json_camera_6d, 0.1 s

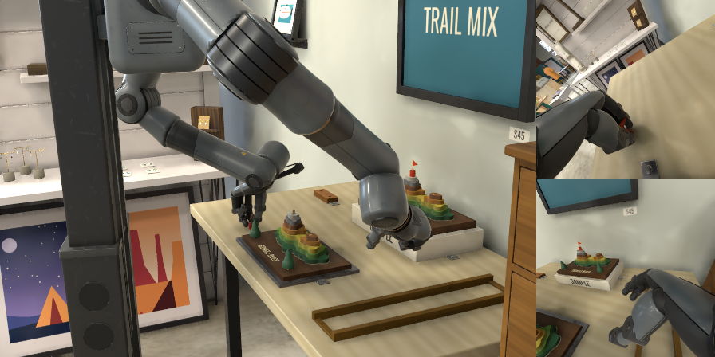R 236 117 1206, -21 55 81, 94 -12 33, 64, tips 17 6 124, 27 87 125, 6 87 125, -13 41 66. L -41 111 1630, 2 95 31, 63 23 -74, 7, tips 17 -36 124, 25 -60 125, 6 -59 124, -13 -40 67. Base. Camera 566, -3 -96 -27
{"right": {"position": [0.236, 0.117, 1.206], "rotation": [-0.280, -0.827, 0.488, 0.936, -0.123, 0.329], "gripper": 0.064, "thumb": [0.017, 0.006, 0.124], "index": [0.027, 0.087, 0.125], "middle": [0.006, 0.087, 0.125], "ring": [-0.013, 0.041, 0.066]}, "left": {"position": [-0.041, 0.111, 1.630], "rotation": [0.777, -0.209, 0.593, 0.629, 0.231, -0.742], "gripper": 0.007, "thumb": [0.017, -0.036, 0.124], "index": [0.025, -0.060, 0.125], "middle": [0.006, -0.059, 0.124], "ring": [-0.013, -0.040, 0.067]}, "base": [0.000, 0.000, 0.000]}

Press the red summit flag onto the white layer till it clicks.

{"right": {"position": [0.236, 0.117, 1.206], "rotation": [-0.282, -0.827, 0.487, 0.936, -0.125, 0.330], "gripper": 0.064, "thumb": [0.017, 0.007, 0.124], "index": [0.028, 0.086, 0.125], "middle": [0.006, 0.087, 0.124], "ring": [-0.013, 0.041, 0.066]}, "left": {"position": [-0.041, 0.111, 1.630], "rotation": [0.777, -0.209, 0.594, 0.629, 0.231, -0.742], "gripper": 0.000, "thumb": [0.016, -0.036, 0.124], "index": [0.025, -0.055, 0.125], "middle": [0.006, -0.057, 0.124], "ring": [-0.013, -0.040, 0.066]}, "base": [0.000, 0.000, 0.000]}
